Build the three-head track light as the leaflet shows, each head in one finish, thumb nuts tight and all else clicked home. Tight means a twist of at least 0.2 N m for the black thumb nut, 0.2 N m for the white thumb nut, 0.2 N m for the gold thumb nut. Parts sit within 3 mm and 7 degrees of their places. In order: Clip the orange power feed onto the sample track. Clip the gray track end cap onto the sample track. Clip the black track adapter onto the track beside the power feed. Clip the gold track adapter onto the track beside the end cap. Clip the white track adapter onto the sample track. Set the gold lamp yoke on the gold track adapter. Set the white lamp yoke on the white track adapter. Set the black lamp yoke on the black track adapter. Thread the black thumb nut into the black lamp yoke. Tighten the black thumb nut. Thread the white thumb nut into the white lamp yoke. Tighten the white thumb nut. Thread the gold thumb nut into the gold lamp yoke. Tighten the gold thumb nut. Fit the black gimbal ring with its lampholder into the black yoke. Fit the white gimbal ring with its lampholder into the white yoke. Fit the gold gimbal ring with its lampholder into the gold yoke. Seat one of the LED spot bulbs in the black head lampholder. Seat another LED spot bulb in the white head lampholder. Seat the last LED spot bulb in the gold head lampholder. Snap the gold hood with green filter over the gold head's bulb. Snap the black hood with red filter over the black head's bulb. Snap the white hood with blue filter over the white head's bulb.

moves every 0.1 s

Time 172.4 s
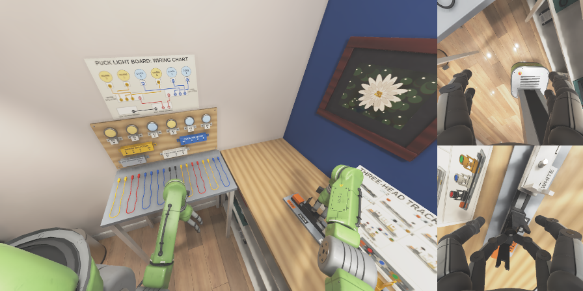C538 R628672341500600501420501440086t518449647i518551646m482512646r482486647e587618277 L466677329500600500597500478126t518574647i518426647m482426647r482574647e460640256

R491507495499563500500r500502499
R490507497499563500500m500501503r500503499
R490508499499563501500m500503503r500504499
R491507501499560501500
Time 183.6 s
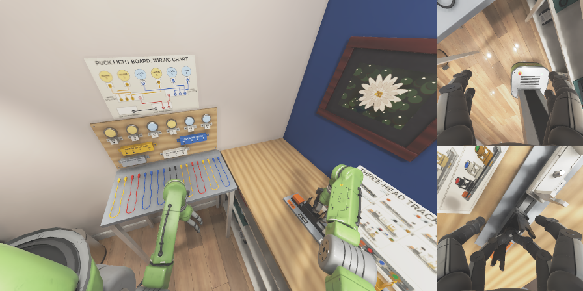C538 R629672341500600500436500423086t518449647i518551646m482512645r482487647e588618278 L466677329500600500597500478126t518574647i518426647m482426647r482574647e461640256

R492507493499563500500m500501503
R491506495499563500500m500500503r500501499
R490507496499563500500
R490507499499563500500m500501503r500501500
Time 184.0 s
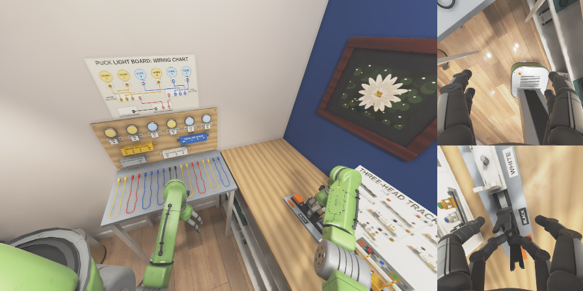C538 R626672340500600501400500502086t518449647i518551646m482511646r482486647e586622276 L466677329500600500597500478126t518574647i518426647m482426647r482574647e461640257

R490506501499560500500m500503503
R493502501499543500500m500505503r500503500
R497498500499521500500m500509503r500506499
R502497498499487500500m500512502r500507498
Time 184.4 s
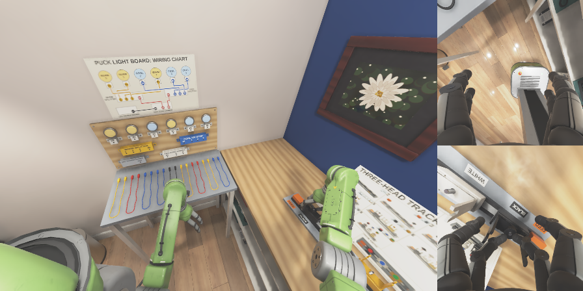C538 R623671340500600500412500547086t518449647i518551646m482513648r482488647e584625275 L465677329500600500597500478126t518574647i518426647m482426647r482574647e460640256

R505498497499458500500m500512501r500508497
R507499496499443500500m500503499r500500499
R508498498500439500500m500495498r500496501
R508498501500439500500m500493498
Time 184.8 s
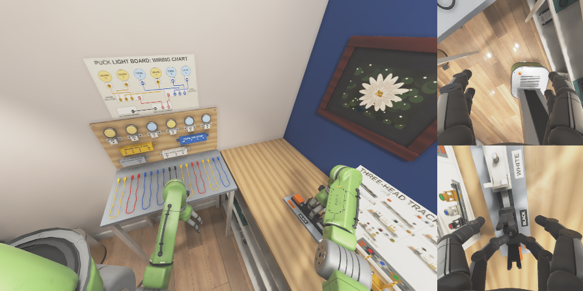C538 R627671339500600499405500468086t518449647i518551646m482518647r482489646e586621275 L465677328500600500597500478126t518574647i518426647m482426647r482574647e460639255

R508499504500439500500m500494499r500497501
R507500505500439500500
R505500506501442500500
R502504504501458500500
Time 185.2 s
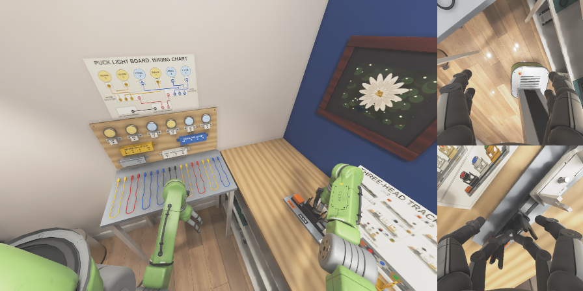C538 R629672342500600499461500408086t518449647i518551646m482513647r482488647e587617277 L465677328500600500597500478126t518574647i518426647m482426647r482574647e460639255

R500507501501480499500
R498507496500514499500
R496507493500544500500
R494507492500559500500m500502503
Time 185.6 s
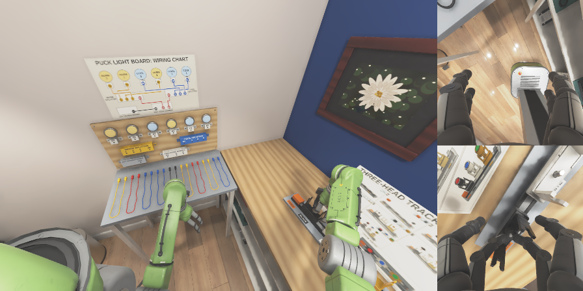C538 R629672341500600500436500424086t518449647i518551646m482512645r482487647e588618278 L466677329500600500597500478126t518574647i518426647m482426647r482574647e461640256

R492507493499562500500
R491506495499563500500m500501503
R490507497499563500500
R490507499499563500500m500503503
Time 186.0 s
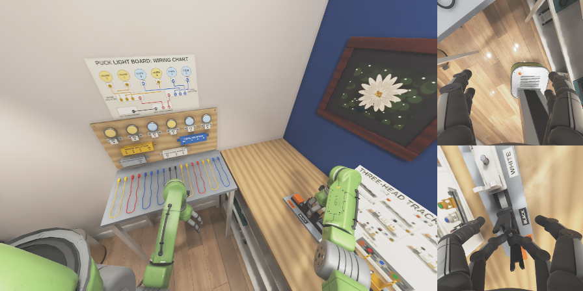C538 R626672340500600500400500502086t518449647i518551646m482511646r482486647e586623276 L466677329500600500597500478126t518574647i518426647m482426647r482574647e461640257

R490506500499559501500m500504503
R493502501499544501500m500506504r500503499
R497498500499522500500m500509504r500505498
R502497499499487500500m500512503r500506497
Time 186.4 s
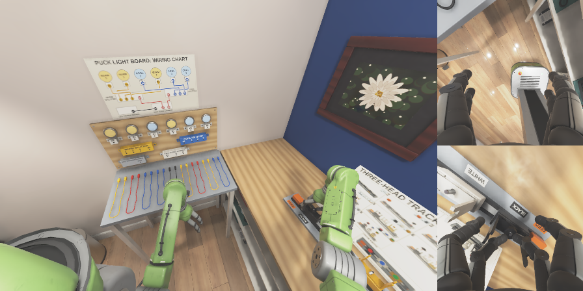C538 R623671340500600500412500548086t518449647i518551646m482513648r482488646e584625275 L466677329500600500597500478126t518574647i518426647m482426647r482574647e460640256

R505498497499457500500m500513502r500503499
R507499497500443500500m500506499r500499501
R508499498500440500500m500496498r500497501
R508499500500439500500m500492498
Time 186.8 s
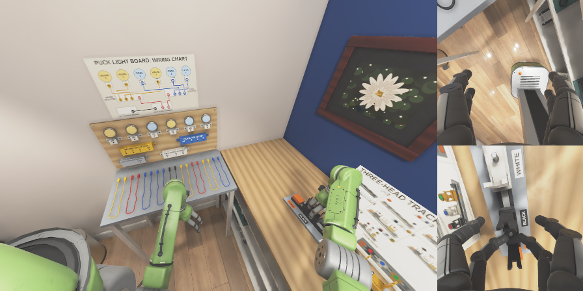C538 R627671339500600499405499469086t518449647i518551646m482519648r482488646e586622275 L465677328500600500597500478126t518574647i518426647m482426647r482574647e460639255

R507499503500439499500r500498501
R506499506501439500500m500496499
R505499507501442500500
R503504504501458500500
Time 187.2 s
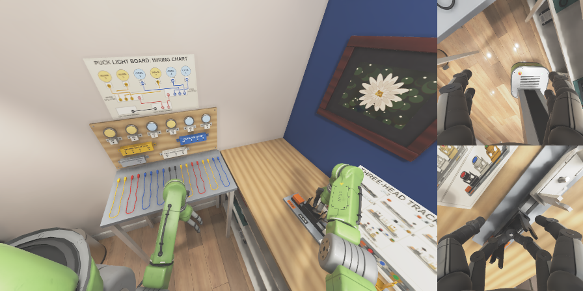C538 R629672342500600500461500408086t518449647i518551646m482514647r482487647e588617277 L465677328500600500597500478126t518574647i518426647m482426647r482574647e460640255

R500508501500480499500m500499500
R498507496500514499500m500499500
R496507493500544499500m500499501
R494507492500559500500m500500502
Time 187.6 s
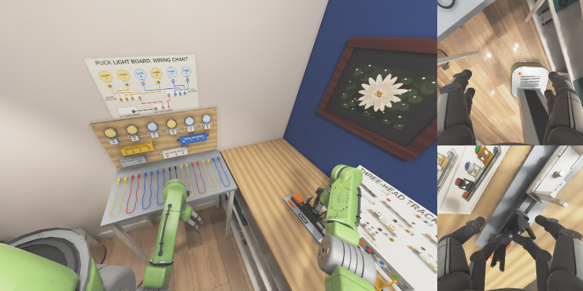C538 R629672341501600500436501423086t518449647i518551646m482512645r482487647e588618278 L466677329500600500597500478126t518574647i518426647m482426647r482574647e460640256

R492507493500562501500m500500503r500501499
R490506495499563500500
R489506497499563500500m500502503
R489507499499563500500m500507504
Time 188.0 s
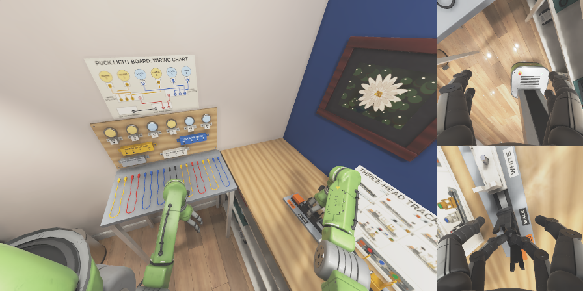C538 R626672340500600501400500502086t518449647i518551646m482508645r482486646e586623276 L466677329500600500597500478126t518574647i518426647m482426647r482574647e461640256

R490505501499560501500m500512505
R493501501499544501500m500517505r500502500
R495497501499526501500m500519505r500504500
R497497500499512500500r500504500
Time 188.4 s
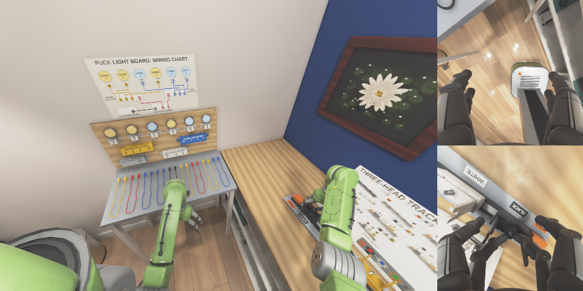C538 R623672340500600500415500553086t518449647i518551646m482519649r482488647e584625275 L465677329500600500597500478126t518574647i518426647m482426647r482574647e460640256

Rm500514503
R498498498500501500500m500496498r500499500
Rm500489497r500498500
Rm500501497r500489500
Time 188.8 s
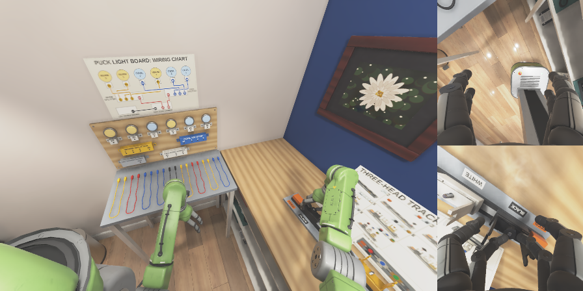C538 R623671340500600500416500554086t518449647i518551646m482518648r482488647e584625275 L465677328500600500597500478126t518574647i518426647m482426647r482574647e460639255

R500499499m500505498
Rm500506499r500489500
hold
hold
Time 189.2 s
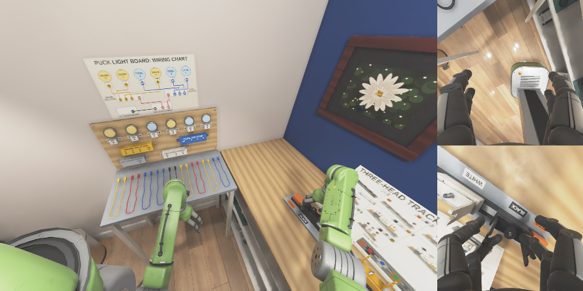C538 R623671340500600499416500554086t518449647i518551646m482525647r482476647e584625275 L465677328500600500597500478126t518574647i518426647m482426647r482574647e460639255

hold
hold
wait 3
R503501498500480500500
R506502496500460500500
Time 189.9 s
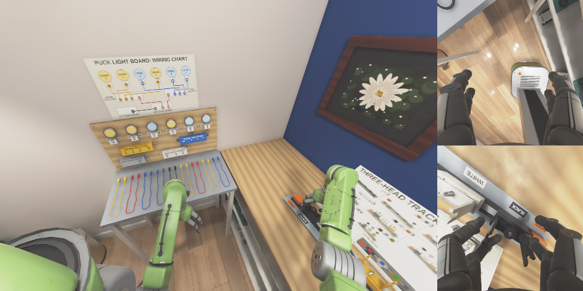C538 R623672340500600499411500545086t518449647i518551646m482525647r482475647e584624275 L465677328500600500597500478126t518574647i518426647m482426647r482574647e460640255

R507503497500452500500
R507503498500452500500
R506503500500451500500
R506503501500451500500
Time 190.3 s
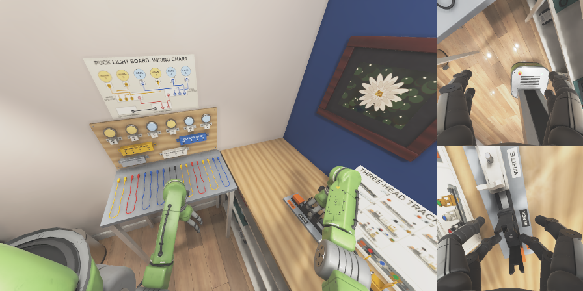C538 R626673339500600499403500477086t518449647i518551646m482525647r482475647e586622275 L465677328500600500597500478126t518574647i518426647m482426647r482574647e460640255

R506503502501452500500
R505502503501452500500
R504502504501451499500
R504501505500454499500
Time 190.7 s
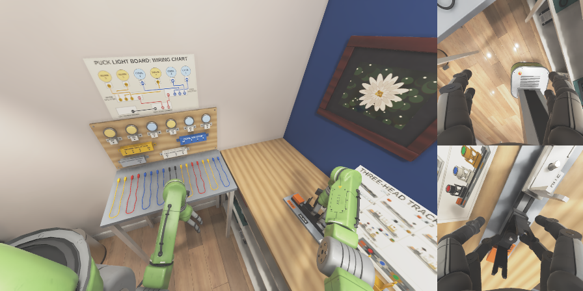C538 R629675341500600500442500419086t518449647i518551646m482525647r482475647e587620276 L465677328500600500597500478126t518574647i518426647m482426647r482574647e460640255

R501500503500471500500
hold
hold
hold
hold
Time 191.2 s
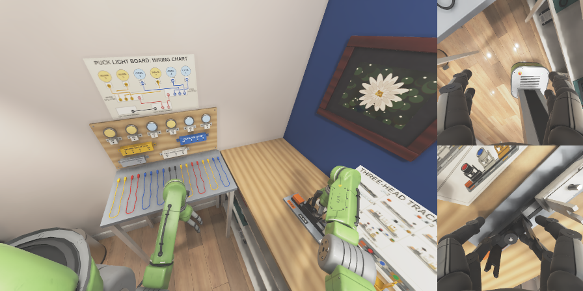C538 R629675342500600500464500407086t518449647i518551646m482525647r482475647e588618277 L465677328500600500597500478126t518574647i518426647m482426647r482574647e460640255

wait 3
Rm500490501r500510501
Rm500482494r500518494
Rm500482494r500518494
Rm500482493r500518493
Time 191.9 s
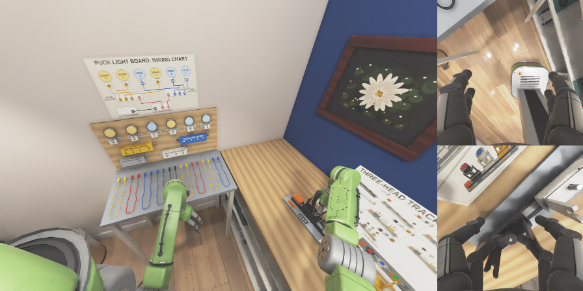C538 R629675342500600499464500407086t518449647i518551646m482519646r482482646e587618277 L465677328500600500597500478126t518574647i518426647m482426647r482574647e460640255

R499498499m500482493r500518493
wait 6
R499497499
hold
hold
R498497497500515500500
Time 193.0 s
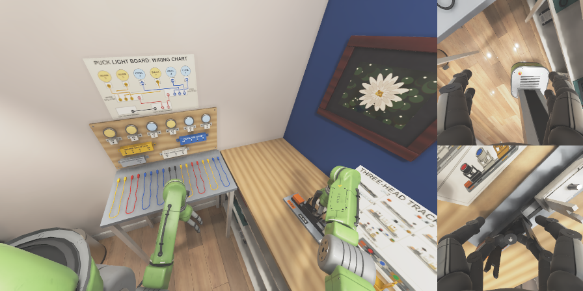C538 R629675341500600499462500408086t518449647i518551646m482519646r482482646e587618277 L465677328500600500597500478126t518574647i518426647m482426647r482574647e460640255

R497497495500530500500
R496497494500537500500
R495498494500538500500
R495498495500539500500
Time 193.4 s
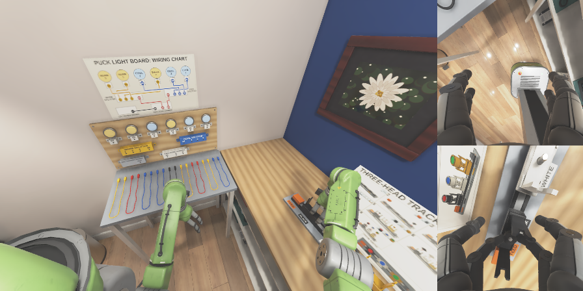C538 R628675339500600499420500440086t518449647i518551646m482518646r482482646e586621275 L465677328500600500597500478126t518574647i518426647m482426647r482574647e460640255

R494498496500539500500
R493498497500538500500
R493498498500538500500
R494499498500538500500
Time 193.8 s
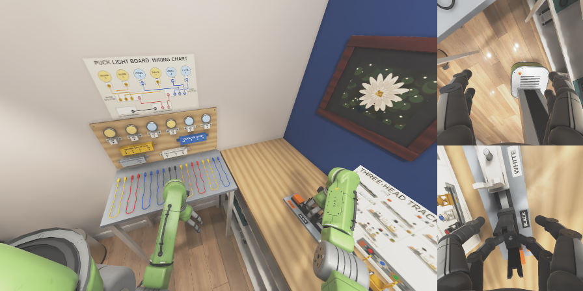C538 R625675339500600499400500491086t518449647i518551646m482518646r482482646e585624274 L465677328500600500597500478126t518574647i518426647m482426647r482574647e460639255

R494499497500539500500
R494499498500539500500
R494499500500536500500
R496499500500523500500
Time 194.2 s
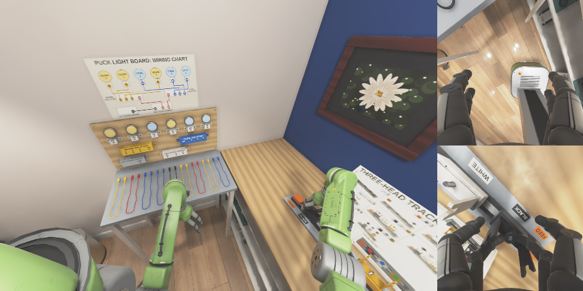C538 R623675339500600499409500542086t518449647i518551646m482518646r482482646e584626275 L465677328500600500597500478126t518574647i518426647m482426647r482574647e460640255

hold
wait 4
R500500499
hold
hold
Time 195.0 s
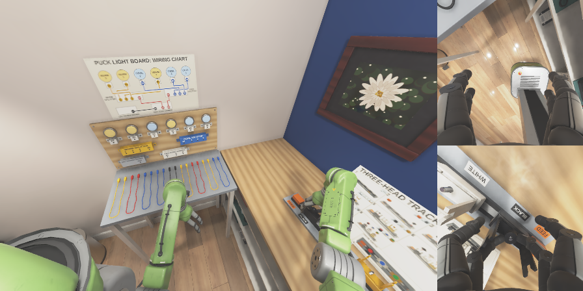C538 R623675339500600499411500545086t518449647i518551646m482518646r482483646e584626275 L466677328500600500597500478126t518574647i518426647m482426647r482574647e460640255

Rm500504500r500495500
Rm500511499r500489499
Rm500510499
Rm500509500r500491500
Rm500501501r500499501
